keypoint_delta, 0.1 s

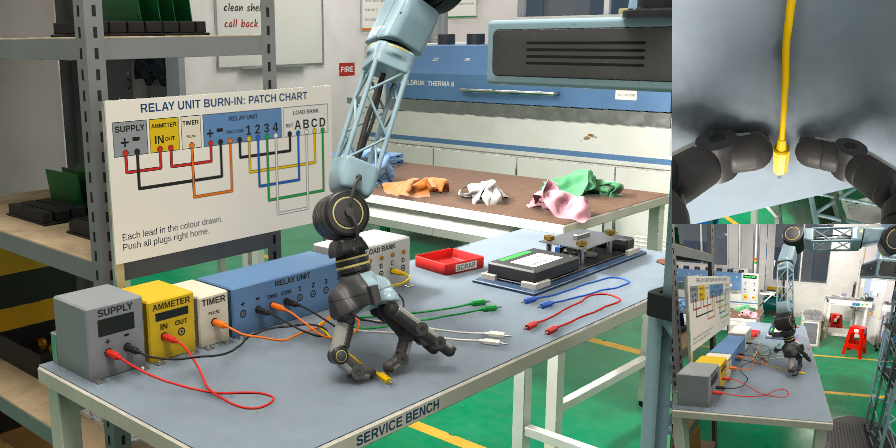R 67 564 1418, 23 94 -23, 90 -12 42, 15, tips 0 -20 157, 30 125 157, 0 18 160, -30 122 160. Base. Camera 571, 0 21 98, 100 1 0

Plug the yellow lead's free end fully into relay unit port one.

R500501500496500499505499502t500499501i500500500m500500500r500503497 B500500500
